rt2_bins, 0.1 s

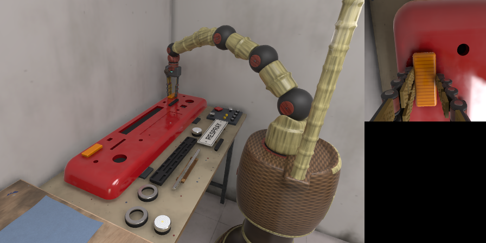R 747 -350 919, 1 0 -100, -100 0 -1, 33. Base. Camera 69 958 1471, 37 -81 -46, -90 -43 3

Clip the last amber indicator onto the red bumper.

0 128 128 126 128 128 128 255 128 128 128
